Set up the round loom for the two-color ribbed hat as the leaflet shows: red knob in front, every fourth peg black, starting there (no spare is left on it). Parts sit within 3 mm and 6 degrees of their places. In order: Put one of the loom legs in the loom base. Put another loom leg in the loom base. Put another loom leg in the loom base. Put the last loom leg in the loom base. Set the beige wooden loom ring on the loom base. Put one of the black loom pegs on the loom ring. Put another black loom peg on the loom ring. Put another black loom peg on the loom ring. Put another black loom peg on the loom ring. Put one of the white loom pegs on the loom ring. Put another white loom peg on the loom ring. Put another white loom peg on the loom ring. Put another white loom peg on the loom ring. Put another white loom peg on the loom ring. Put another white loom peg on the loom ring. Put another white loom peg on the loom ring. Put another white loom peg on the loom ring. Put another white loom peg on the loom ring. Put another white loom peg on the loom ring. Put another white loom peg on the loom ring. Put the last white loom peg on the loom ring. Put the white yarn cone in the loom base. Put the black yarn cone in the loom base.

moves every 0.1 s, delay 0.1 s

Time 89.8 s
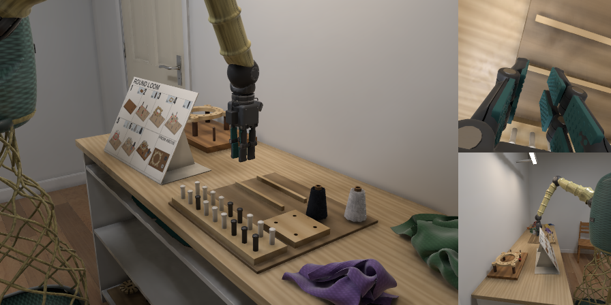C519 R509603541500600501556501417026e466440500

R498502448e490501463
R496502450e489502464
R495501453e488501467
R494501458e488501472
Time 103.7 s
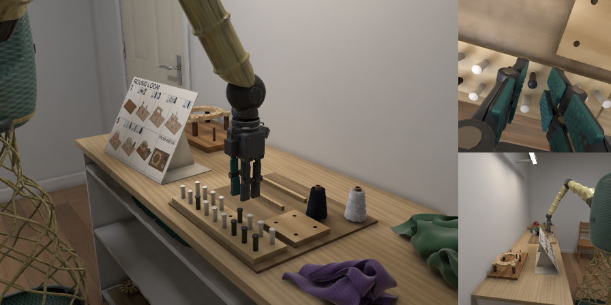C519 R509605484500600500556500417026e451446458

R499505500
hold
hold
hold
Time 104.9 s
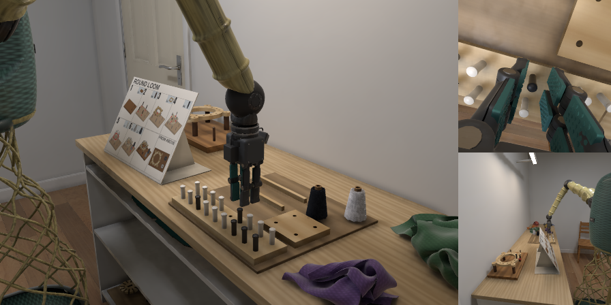C519 R509608483500600500556500417026e452447459

R499511501
R499512501
R499510501
R499505500
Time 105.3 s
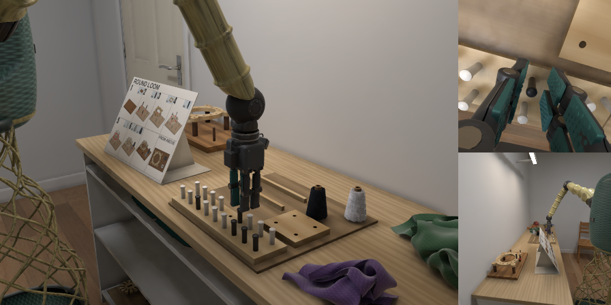C519 R509612483500600500556500417026e454450459

R499501500
hold
R499499501500500500481
hold
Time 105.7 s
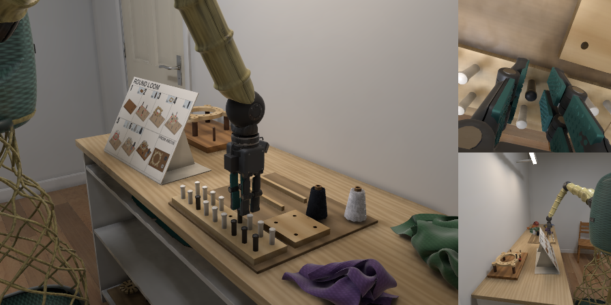C519 R509613483500600500556500417026e454451459

hold
hold
R500498500
R500493500
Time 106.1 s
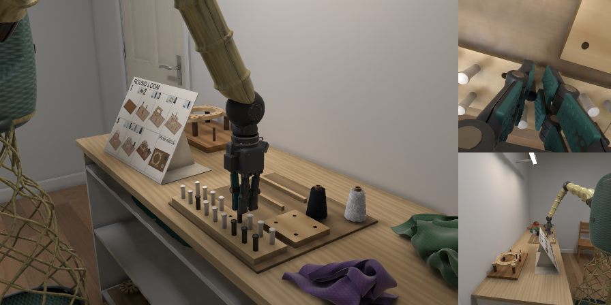C519 R508613483500600500556500417013e454451459

R500487501
R499479503
R498473508e490481501
R496470522e492477509
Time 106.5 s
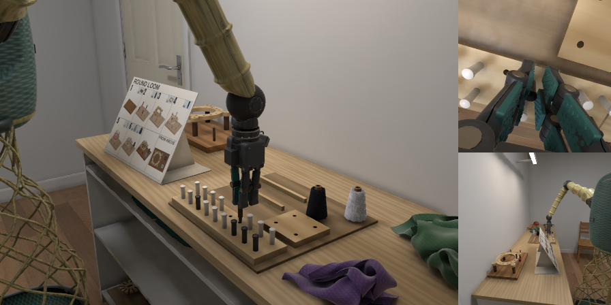C519 R509608483500600500556500417013e452447459

R493471538e497476520
R492478548e504480529
R491484553e508486531
R490488555e509490530
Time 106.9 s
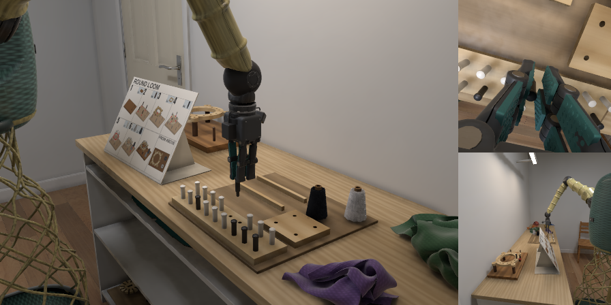C519 R507597497500600500556500417013e451436469

R491488554e508492529
R492489553e507493529
R493490552e506494529
R494491550e505493531
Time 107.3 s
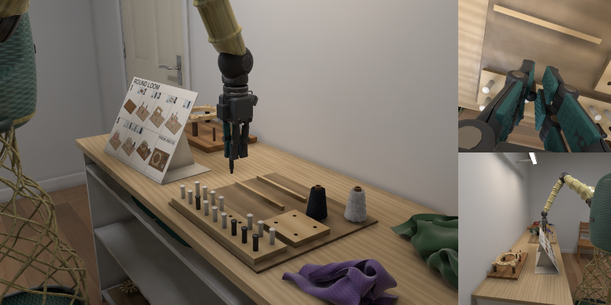C519 R503592521500600499556499417013e455430486

R494491549e504492533
R493490551e503492533
R492489553e501493534
R491488553e500493535
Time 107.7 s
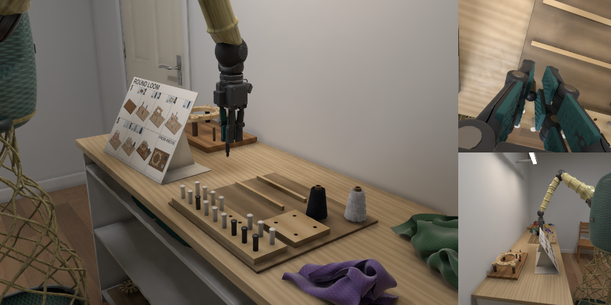C519 R501588543500600499556500417013e457426502

R491488552e499494534
R492489552e499494534
R493491551e499496533
R493489552e497497532
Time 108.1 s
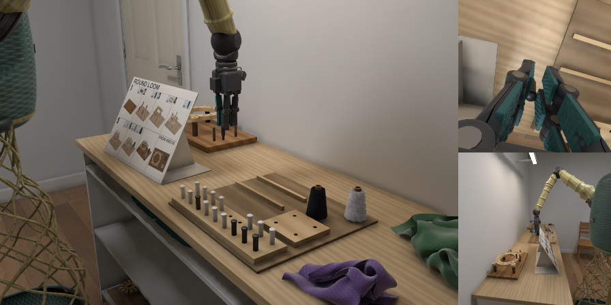C519 R497583567500600499556499417013e457423519

R492489553e497498531
R491489553e496498532
R492489552e496498532
R492489552e495499530
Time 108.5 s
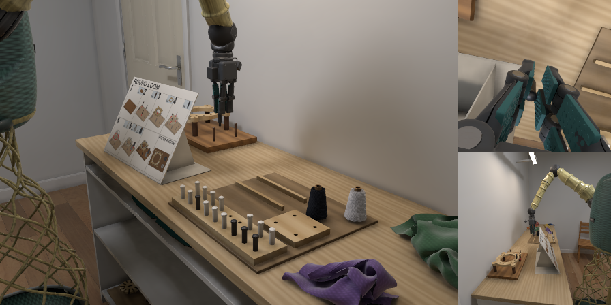C519 R494579590500600499556499417013e455422534

R492489552e495501530
R492489552e495502530
R492489552e494503531
R492490552e494504531
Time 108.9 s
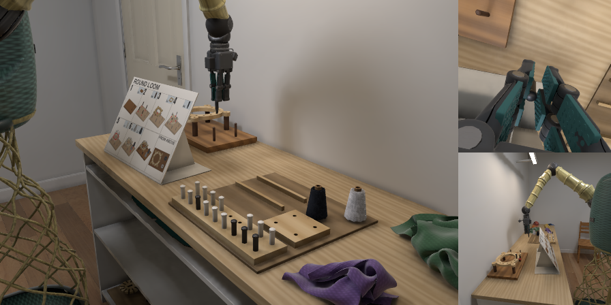C519 R491574613500600499556500417013e453422549

R492490552e494505530
R492489552e494505530
R492490552e493507530
R492489553e492508530
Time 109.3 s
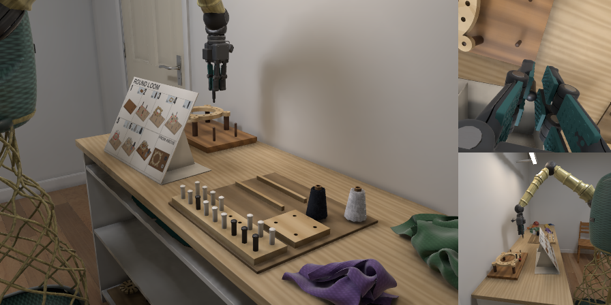C519 R488570636500600499556499417013e451424563

R492492552e492510531
R493497552e493513533
R493505551e495518535
R493520542e498525534
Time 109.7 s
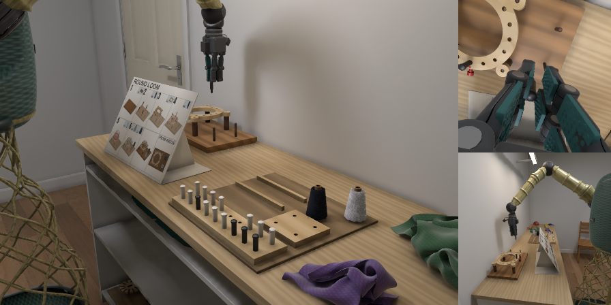C519 R485566659500600499556500417013e447429577

R495533531e501529530
R498533517e503525520
R500525506e503516511
R500513500e502507504
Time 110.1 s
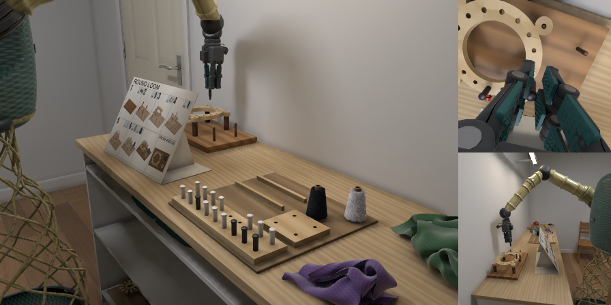C519 R483578673499600499556500417013e448440590

Re501502501
hold
hold
hold
